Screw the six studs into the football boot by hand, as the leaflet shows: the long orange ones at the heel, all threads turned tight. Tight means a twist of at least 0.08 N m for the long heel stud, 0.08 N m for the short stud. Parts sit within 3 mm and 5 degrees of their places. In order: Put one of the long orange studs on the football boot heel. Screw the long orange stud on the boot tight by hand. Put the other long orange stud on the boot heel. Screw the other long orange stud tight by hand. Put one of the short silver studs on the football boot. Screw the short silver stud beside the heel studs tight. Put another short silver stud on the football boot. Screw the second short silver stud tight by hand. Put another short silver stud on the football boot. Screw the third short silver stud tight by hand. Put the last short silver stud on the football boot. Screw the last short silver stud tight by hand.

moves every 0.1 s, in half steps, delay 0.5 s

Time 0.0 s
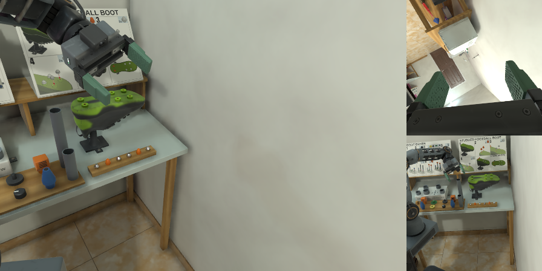C534 R476556366581544460556467576094e431514303

hold
B500500494
B500500479
B500500461
R502500501 B500500450
R502500499 B500500452
B500500465
B500500484
R498500501
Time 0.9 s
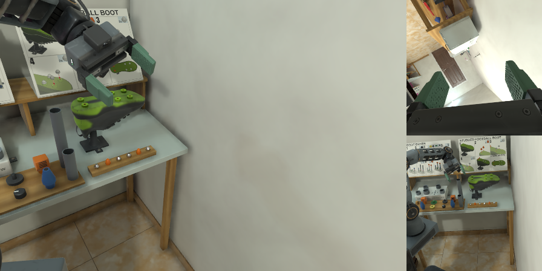C534 R481555363579544456559467573094e432514303

B500500500
B500500498
B500500495
B500500492
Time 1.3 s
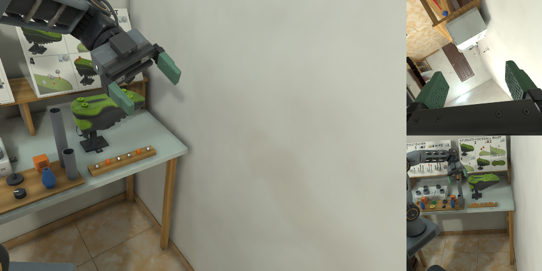C534 R490556357573544448567467566094e435514303

B500500490
B500500489
B500500489
B500500487
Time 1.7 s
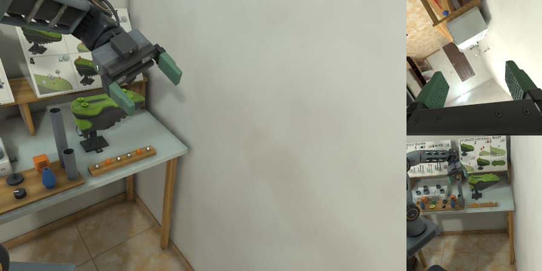C534 R490556357573544448567467566094e435514303

B500500486
B500500485
B500500485
B500500483
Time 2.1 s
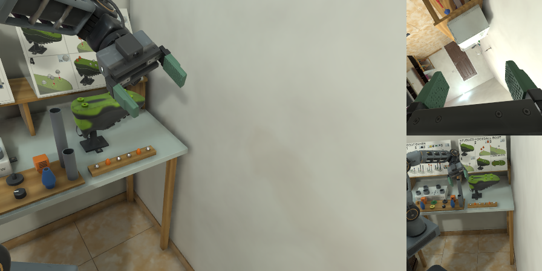C534 R492556356572544446569467564094e435514303

B500500482
B500500482
B500500482
B500500482
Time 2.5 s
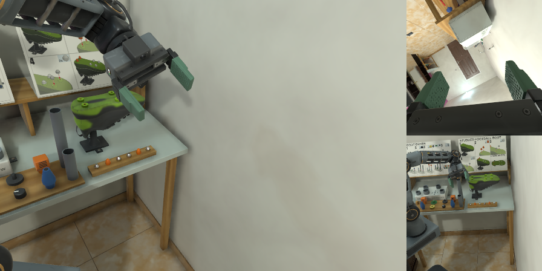C534 R496556353569544443572467561094e436514303

B500500482
B500500482
B500500481
B500500482
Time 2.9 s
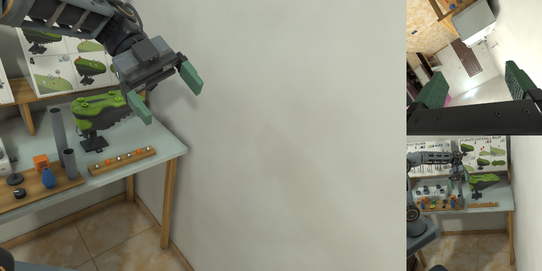C534 R499556350567544440574467558094e437514302

B500500482
B500500483
B500500484
B500500485
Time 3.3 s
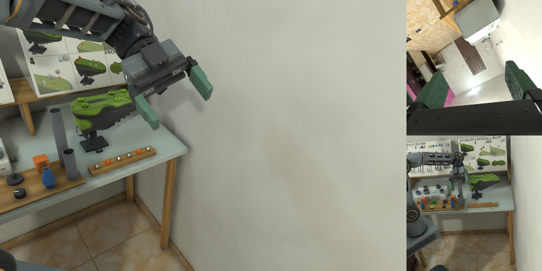C534 R503556346563544436578467553094e439514302

B500500486
B500500486
B500500488
B500500489
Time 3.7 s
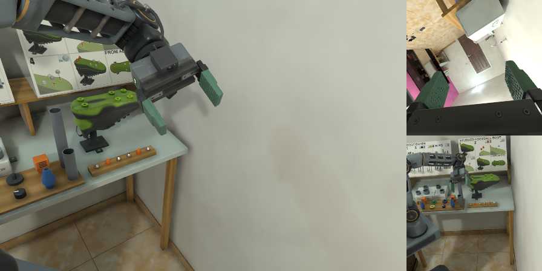C534 R506556343560544433580467550094e440514302

B500500490
B500500491
B500500493
B500500495
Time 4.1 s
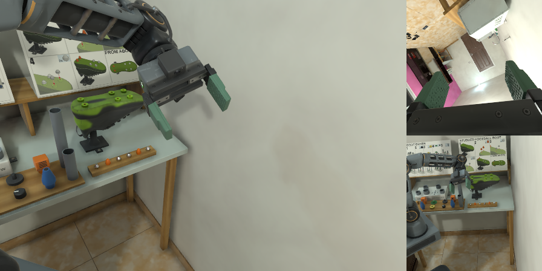C534 R509556340557544431582467547094e441514301

hold
B500500498
hold
hold
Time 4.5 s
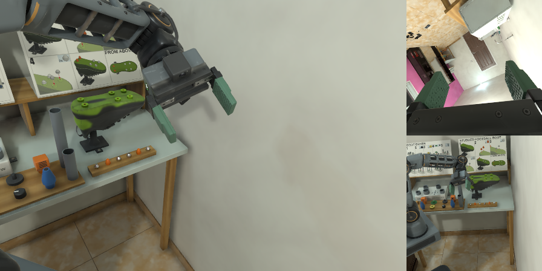C534 R510556337555544429583467544094e442514301

hold
hold
hold
hold
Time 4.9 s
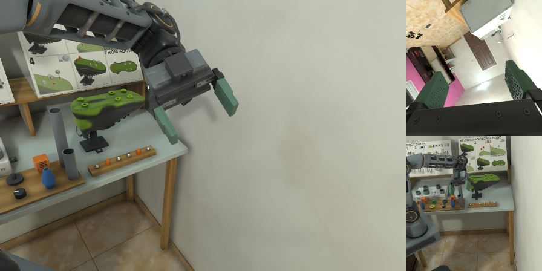C534 R511556337555544429584467544094e442514301

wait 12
B501500500
B510500500
B525500500
B540500500
B548500500
B547500500
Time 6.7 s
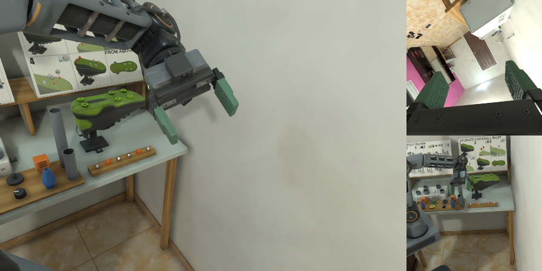C534 R511556337555544429584467544094e442514301

B539500500
B523500500
B509500502
B503500508
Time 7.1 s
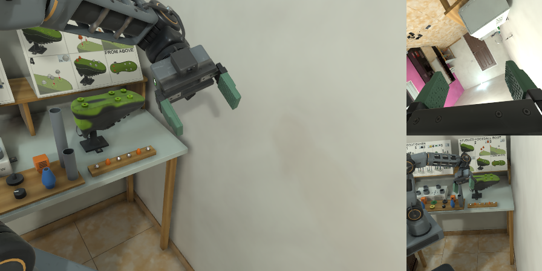C534 R514556348555544429584467544094e446514315

B504500519
B507500531
B510500541
B513501549
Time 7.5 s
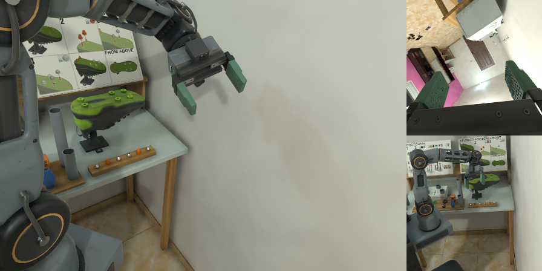C534 R518556362555544428584467544094e449514326

R499500504 B515501557
B516501564
B518501570
B520501576
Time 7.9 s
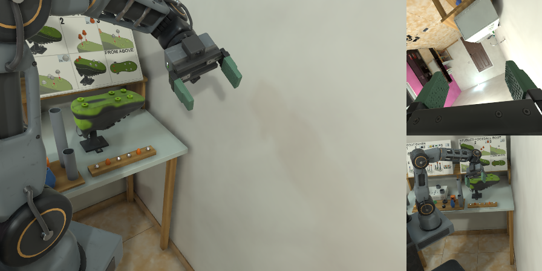C534 R515556368559544432581467549094e448514329

B521502580
B521502583
B522502584
B522502583
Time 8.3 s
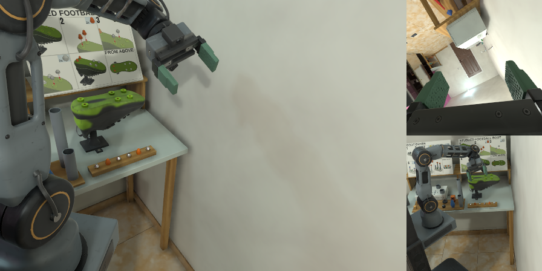C534 R503556386570544443571467562094e444514336

B522502583
B521502580
B520502576
B519501571
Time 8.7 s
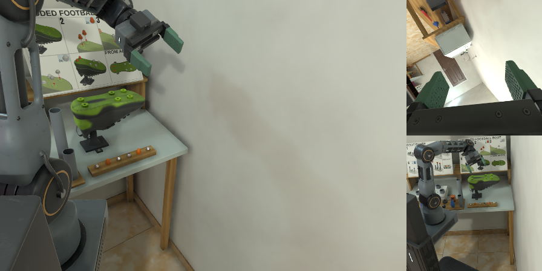C534 R483555407581544461555467576094e437514345

B517501565
B515501559
B513501551
B511501542
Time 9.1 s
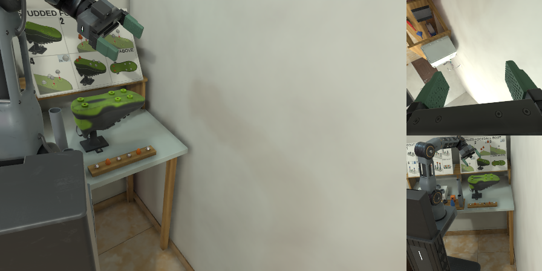C534 R459556424588544481535467587094e428514352

B509501532
R502500499 B506501522
B503500512
hold
